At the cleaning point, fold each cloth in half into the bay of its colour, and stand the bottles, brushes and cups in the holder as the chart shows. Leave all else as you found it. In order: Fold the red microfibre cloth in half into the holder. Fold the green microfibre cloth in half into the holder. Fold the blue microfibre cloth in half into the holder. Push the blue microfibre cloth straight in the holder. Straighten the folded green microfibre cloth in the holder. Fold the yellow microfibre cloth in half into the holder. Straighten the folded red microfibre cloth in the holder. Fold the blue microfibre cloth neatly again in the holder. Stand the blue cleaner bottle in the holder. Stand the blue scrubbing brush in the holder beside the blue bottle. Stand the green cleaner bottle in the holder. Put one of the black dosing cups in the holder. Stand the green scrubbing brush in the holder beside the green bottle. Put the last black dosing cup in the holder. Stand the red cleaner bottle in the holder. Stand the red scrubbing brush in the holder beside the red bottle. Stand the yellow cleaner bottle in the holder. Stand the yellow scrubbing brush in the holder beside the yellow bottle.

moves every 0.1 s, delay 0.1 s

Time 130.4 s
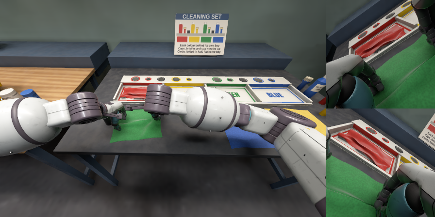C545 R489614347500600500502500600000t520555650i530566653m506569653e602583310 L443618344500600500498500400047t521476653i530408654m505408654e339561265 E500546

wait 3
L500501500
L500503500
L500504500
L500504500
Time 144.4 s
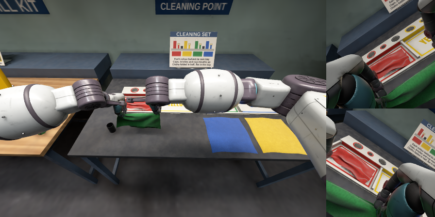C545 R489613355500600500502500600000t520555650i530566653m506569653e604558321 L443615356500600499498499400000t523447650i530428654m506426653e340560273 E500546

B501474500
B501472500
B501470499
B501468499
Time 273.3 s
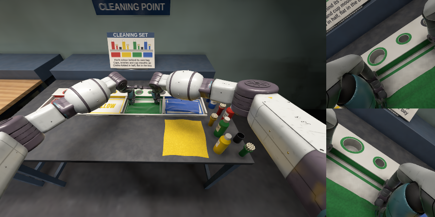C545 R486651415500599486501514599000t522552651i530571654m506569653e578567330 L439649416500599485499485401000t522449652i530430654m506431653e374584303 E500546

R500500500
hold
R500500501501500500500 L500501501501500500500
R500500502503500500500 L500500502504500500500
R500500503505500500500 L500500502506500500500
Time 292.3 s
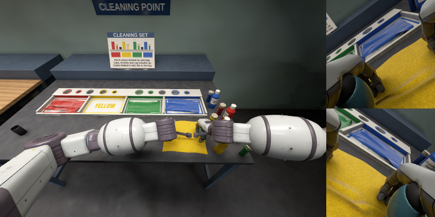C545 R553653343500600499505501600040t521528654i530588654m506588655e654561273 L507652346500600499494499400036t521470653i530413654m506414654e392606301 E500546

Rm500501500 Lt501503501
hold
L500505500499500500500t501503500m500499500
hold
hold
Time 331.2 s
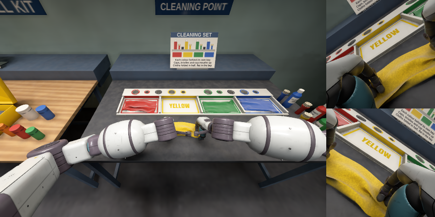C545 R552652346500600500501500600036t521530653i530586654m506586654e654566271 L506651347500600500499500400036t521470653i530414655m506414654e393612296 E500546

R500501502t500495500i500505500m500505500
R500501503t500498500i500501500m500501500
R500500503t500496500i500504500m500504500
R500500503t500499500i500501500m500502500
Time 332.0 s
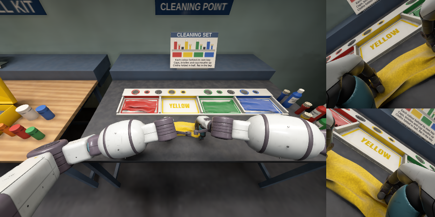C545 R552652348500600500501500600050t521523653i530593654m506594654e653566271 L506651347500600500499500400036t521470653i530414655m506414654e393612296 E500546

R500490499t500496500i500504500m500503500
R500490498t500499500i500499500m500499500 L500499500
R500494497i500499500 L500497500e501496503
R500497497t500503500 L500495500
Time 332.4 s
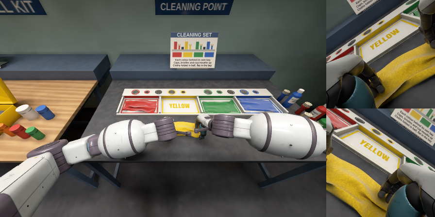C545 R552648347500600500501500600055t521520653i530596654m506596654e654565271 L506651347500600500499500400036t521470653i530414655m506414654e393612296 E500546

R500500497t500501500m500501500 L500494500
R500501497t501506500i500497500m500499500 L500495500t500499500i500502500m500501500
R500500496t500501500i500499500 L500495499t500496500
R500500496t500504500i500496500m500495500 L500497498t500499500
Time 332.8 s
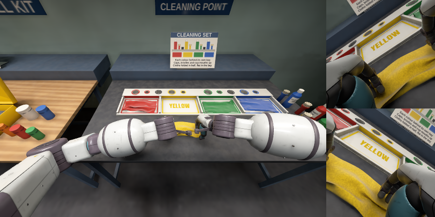C545 R552648346500600500501500600052t521523653i530594654m506595654e654564270 L506649347500600500499500400036t521470653i530414655m506414654e393611297 E500546

R500500497t500504500i500495500 L500498497t500498500i500502500m500501500
R500500497m500495500 Lt500493499i500506499m500503500
R500500497t500504500i500495500m500495500 L500500498t500498500i500502500
R500500497t500504500i500496500m500495500e501496500 Lt500497499i500502499m500501499
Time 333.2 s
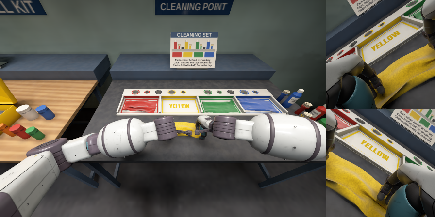C545 R552648345500600500501500600042t522527653i530589654m506590654e655564270 L506648346500600500499500400030t522467653i530417655m506416654e393611297 E500546

R500500497t500504500i500496500m500495500 L500500498t501492498i500505499m500503499
R500500497t500504500i500496500m500495500 L500500498t500500501i500501500m500502500
R500505497t500504500i500496500m500495500 L500504498t500496499i500502500
R500508498t500502500i500499500m500499500 L500506499t500491497i500506498m500504499
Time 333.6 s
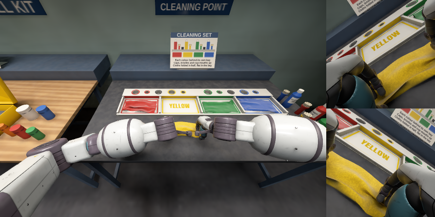C545 R552648344500600500501500600032t522532653i530584654m506584654e655564270 L506648345500600500499500400019t522460652i530422654m506419654e393611297 E500546

R500510499t500509498i500495499m500498499 L500507500t500501500i500499500m500499500
R500509500t500502500i500498500m500499500 L500507501t499506501i500497501m500500501
R500506500t500505499i500497500m500498500 Lt499509503
Rt500497501i500501501m500500501 L500502500
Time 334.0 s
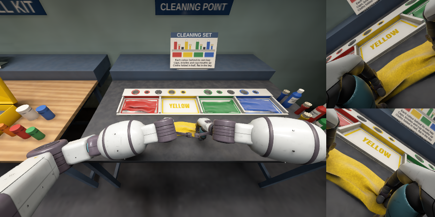C545 R552652343500600500501500600022t522538652i530580654m506581654e654565269 L506651345500600500499500400019t522460652i530422654m506420654e393612296 E500546

hold
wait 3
Rt500502500i500498500m500498500 Lt500498499i500501500m500502499
Rt500504499i500497499 Lt501495499
Rt500508498i500494498m500497499 Lt501491498i500504499m500503499
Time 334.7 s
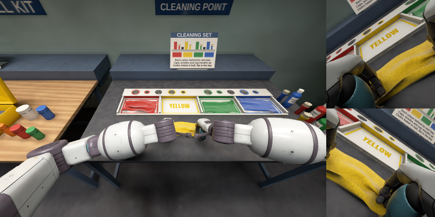C545 R552652343500600500501500600024t522536653i529580655m506580655e654566269 L506651345500600500499500400023t521464653i530420654m506421654e393612296 E500546

Rt500503500i500497500m500497500 L500501500t500497500i500502500m500503500
Rt500503500i500498500m500498500 Lt500499500i500502500m500501500
Rt501508498i500495499m500497499 Lt501493498i500506499m500503499
Rt500499500i501500500m500499500 Lt500501500i500501500m500500501
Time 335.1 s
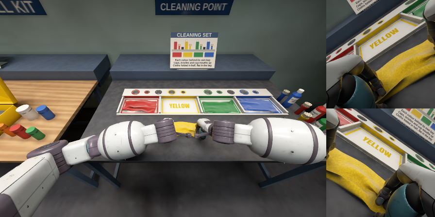C545 R552652343500600500501500600015t522541653i529576654m506577654e654566269 L506651345500600500499500400016t522459653i530423654m506423654e393612296 E500546

Rt500503499i500497499m500498499 Lt500497500i500502500m500501500
Rt499495502i500502501m500500501 Lt500492498i500505498m500503499
Rt500498500 Lt499501501i500501501m500502500
Rt500506498i500497499m500498499 Lt500499500i500502500m500502500
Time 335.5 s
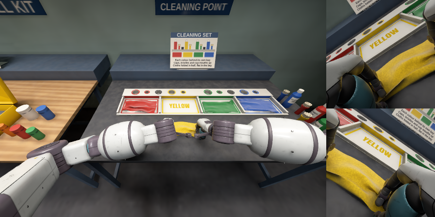C545 R552652343500600500501500600011t522543652i530573654m506575654e654566269 L506651345500600500499500400009t522455652i530426654m506425654e393612296 E500546

Rt500499501i500501501m500499500 Lt501494498i500505499m500503499
Rt500505499i500497499m500498499 Lt501488496i499509497m500505498
Rt501510498i500494498m500496499 Lt501493498i500505498m500504499
Rt500499501i500499501m500498501 Lt501494499i500504499
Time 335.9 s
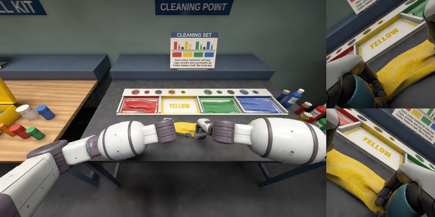C545 R552652343500600500501500600009t522545652i530573654m506574654e654566269 L506651345500600500499500400000t522450651i530431653m506429653e393612296 E500546

Rt500497501i500502501m500501501 Lt501488496i500508497m500504499
Rt499500500i500499500m500499500 Lt501487495i499509497m500505498
Rt499498501i500499500m500499500 Lt501488496
Rt500501500i500498500
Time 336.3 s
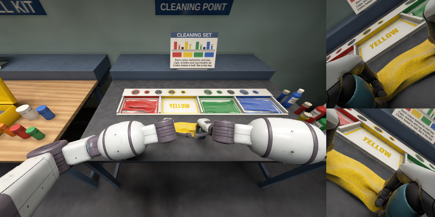C545 R552652343500600500501500600005t522547652i530571654m506573654e654566269 L506651345500600500499500400000t522450651i530430653m505430653e393612296 E500546

Rt501506498i500496499m500497499 Lt502487495i500511496
Rt500501500i500499500m500497500 Lt502486495m501505498
Rt500501501i500497501m500495500
hold
Rt500501501i500496500m500495500
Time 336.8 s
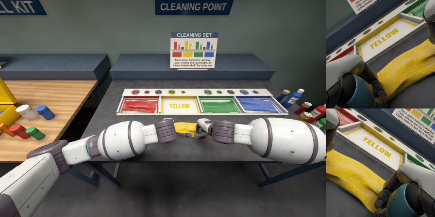C545 R552652343500600500501500600001t522548652i530569654m506569654e654566270 L506651345500600500499500400000t522450651i530430653m506430653e393612296 E500546

Rt500504500i500494499m500495500
Rt500504500i500494500m500495500
Rt500505500m500495500 L500500500
Rt500505500i500496499m500497500
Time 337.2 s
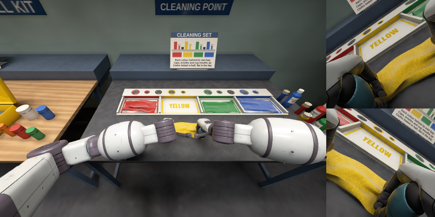C545 R552652343500600500501500600000t522549653i530565655m506564655e654566270 L506651345500600500499500400000t522450651i530430653m506430653e393612296 E500546

Rt500505499i500497499m500499499
Rt501512496i499491497m500497498
Rt502520493i499486495m500494497
Rt503524490i499483493m501492496
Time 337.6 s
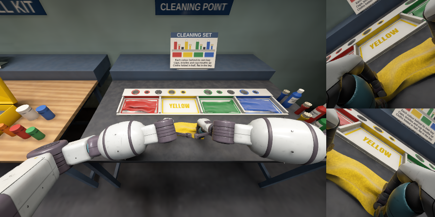C545 R552652343500600500501500600000t521550654i530564655m506561654e654566270 L506651345500600500499500400000t522450651i530430654m506430653e393612296 E500546

R500499501t503523491i499483493m501493497 L500499500
R500495501 L500494501
R500489502 L500488502500499501500
R500481504 L500481503e503491510
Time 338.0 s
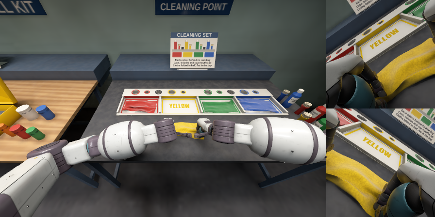C545 R552652343500600500501500600000t521552653i529563655m506559654e654565270 L506650345500600500499500400000t522450651i530430654m506430653e393612296 E500546

R500477506500499499500 L500477504e502489512
R500475507 L500474507e502488512
R500475508 L500475508
R500474509t501500500i501501500m500505501 L500474509
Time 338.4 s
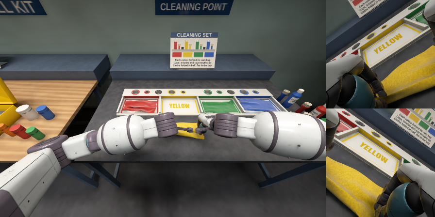C545 R552643345501600500500500600000t520552653i529563655m506559654e655562270 L506642347500600500500500400000t522450651i530430654m506431653e394608300 E500546

R500476509t501499500 L500476509
R500476510i501501500e500488505 L501475510
R500475510e500487505 L501475510
R500475510t500501499i500499499e499488505 L500476509
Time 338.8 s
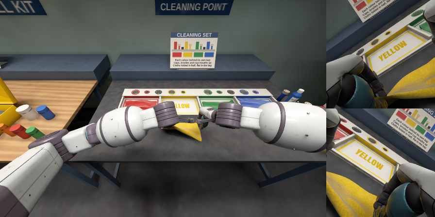C545 R552633349501600500500500600000t521550654i530566655m506564655e655558271 L506632351500600500500500400000t522450651i530430654m506431653e395605304 E500546

R499475510t501502499m500500499 L500475510
R499475510i500498499 L500475510e503486512
R500477509t501505499i500496499m500499499 L500477509
R500480508 L500480508
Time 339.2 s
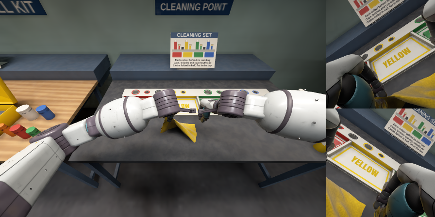C545 R552623353501600500500500600000t521551653i530566655m506564654e655554273 L506622354500600500500500400000t522450651i530430654m506431653e397600308 E500546

R500486506i499496499 L500486505
R500493503t501503499i499497499 L500492502
hold
Rt501502499i500498499
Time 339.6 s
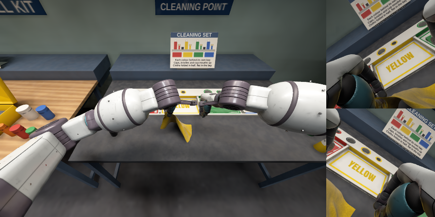C545 R552617356501600500500500600000t521551653i530565655m506564654e655552274 L506616357499600500500500400000t522450651i530430654m506431653e398597311 E500546

hold
Rt501503499
Rt501504499i500497499
hold
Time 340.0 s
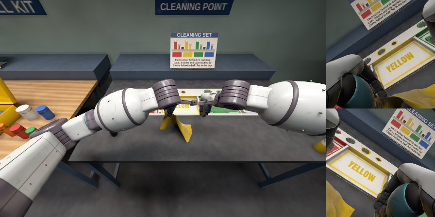C545 R552617356501600500500500600000t520551653i530565655m506564654e655552274 L506616357499600500500500400000t522449651i530430654m506431653e398597311 E500546

hold
Rt501503499
Ri500498499
R499500500t501502499 L498501502
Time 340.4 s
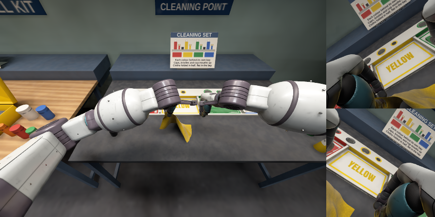C545 R552617356501600500500500600000t521551653i530565655m506564654e655552274 L506616357499600500500500400000t522449651i530430654m506431653e398597311 E500546

R496500500t501499499i500501499m500502500 L494503505
R492501500t500497500i500503500m500504500 L488505509
R489501501t500493500i500506500m500507500 L482507513
R487502501499501501500t500495501i500504501m500505501 L478508517
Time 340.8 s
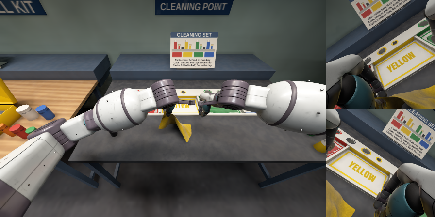C545 R551617356501600500500500600000t521550652i530566654m506565654e654552275 L504617358499600500500500400000t522449651i530430654m506431653e396597310 E500546

R486502501t501495500i500505500m500505500e492500513 L477508518499501499500e479495491
R486503501t501497500m500503500 L478509517e479494490
R485502500t501497500m500503500 L478509516
R484504499i499502500m500503500 L477511513
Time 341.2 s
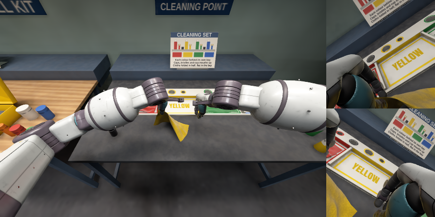C545 R546618356500600499501501600007t521544653i530572655m506572654e651553280 L495620365500600499499499400000t522450651i530430654m506431653e388595306 E500546

R483505498t500498500i499502500m500503500 L477513511
R481506498t500497500i500503500m500503500 L477514509
R479507497 L477516507
R479509496t500497500i500503500m500503500 L477517504
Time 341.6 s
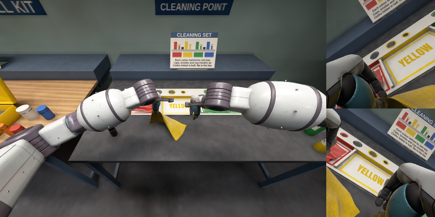C545 R539620356500600499501501600013t521541653i530575654m506575654e647555286 L486625370500600499499499400000t522450651i530430654m506431653e381596301 E500546

R480509495 L477517500e481499485
R481509495t500497500i500503500m500503500 L480517496
R482510495 L481516493
R484510495t500497500i500503500m500503500e489506511 L484517488
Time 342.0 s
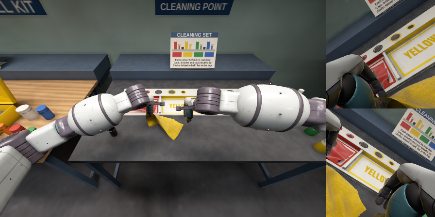C545 R531623354500600499501501600019t521538653i530578654m506578654e641559292 L477631370500600499499499400000t522450651i530430654m506431653e374595295 E500546

R485511494e490505510 L485517484
R486511494t500497500i500503500m500503500 L486517481
R487512494 L487518480
R488511495t500497500i500503500m500502500 L489517480
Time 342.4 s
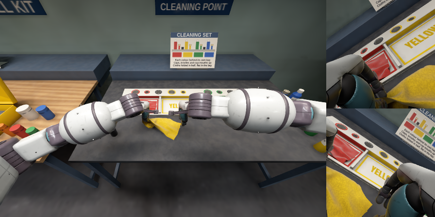C545 R524627352500600499501501600025t521535653i530581654m506581654e637562296 L471639365500600499499499400000t522450651i530430654m506431653e367597287 E500546

R489510495 L491517478
R489509495t500497500i500503500m500503500 L493515477
R490509494 L495515476e490501485
R492508495t501497500i500502500m500503500 L497514478e492501488
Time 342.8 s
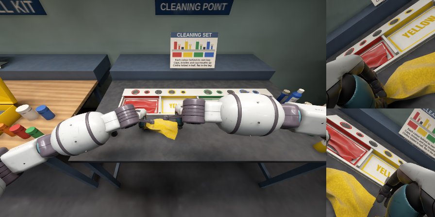C545 R520631350500600499501501600030t521533653i530584654m506583654e633566299 L467645356500600499499499400000t522450651i530430654m506431653e362598280 E500546

R494506496 L497511482
R496504497i500501500 L499507488
L499503495
hold
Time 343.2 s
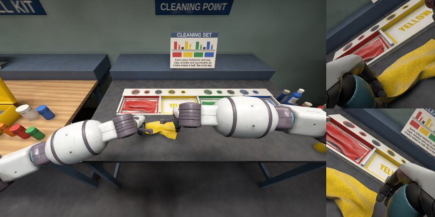C545 R517634348500600499501501600035t522530653i530586655m506586654e631568300 L466649349500600500499500400000t522450651i530430654m506431653e359599275 E500546

hold
R498504499502500500500 L499500500
R495509498503500500500 L498500499
R491515496504500500500 L497500499
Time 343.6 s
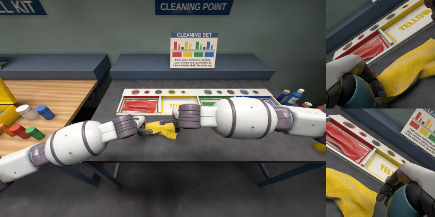C545 R517634348500600500501500600036t522530653i530586655m506586654e631568300 L466650348500600499499499400000t522450651i530430654m506431653e359599275 E500546

R489518495505500500500e491513503 L496500499501500500500
R488520494505500500500e490514503 L496500499
R489520495505500500500e490515502 L497500499
R492522496504500500500e492516500 L498500499
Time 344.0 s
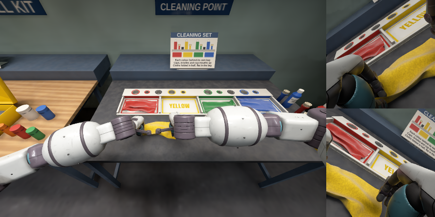C545 R512642346500600507501493600036t522530653i530586655m506586654e627574301 L464650348500600500499500400000t522450651i530430654m506431653e358599274 E500546

R494521497e494514500
R497519499e496511499 L499500500
R499514500e498507498
Re500503498
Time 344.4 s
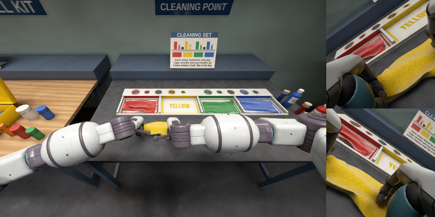C545 R510650345500600510501490600036t522530653i530586655m506586654e624579301 L464650348500600500499500400000t522450651i530430654m506431653e357598273 E500546

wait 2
R500500500
hold
R500501500501500500500
R499503500
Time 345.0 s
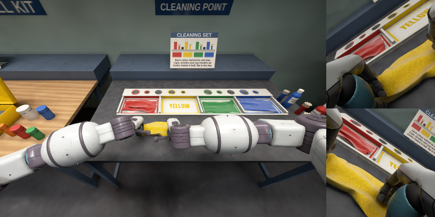C545 R510651345500600510501490600036t522530653i530586655m506586654e624580301 L464650348500600500499500400000t522450651i530430654m506431653e357598273 E500546

hold
R500502500
R500501500
R500501498t500504500i500497500m500499500
